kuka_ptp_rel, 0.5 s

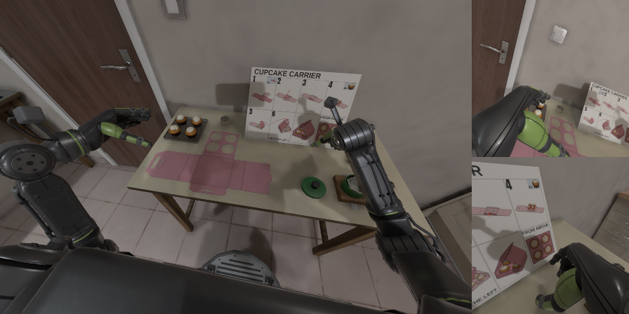R joints 37 29 -27 110 8 -99 90, 567 -240 107, 40 28 -87, 56 -83 0, 42, tips 15 8 125, 15 86 126, 6 43 74, -10 40 66, -21 39 60. L joints 5 25 46 137 71 -86 50, 389 313 246, 46 -75 -47, -88 -44 -16, 96, tips 15 12 123, 21 -106 124, 4 -106 125, -13 -107 122, -28 -104 102. Torso joints 369. Base. Head 10 51. Camera 97 11 532, 62 11 -78, 17 -99 0

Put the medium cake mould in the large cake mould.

R: PTP_REL {A1 -0.07, A2 0.08, A3 0.10, A4 -0.02, A5 0.09, A6 0.11, A7 -0.03}
L: PTP_REL {A1 0.04, A2 0.02, A3 -0.13, A4 0.14, A5 -0.12, A6 -0.01, A7 0.15}
SET_base({forward 7.7, left 138.1, turn_left 5.37})
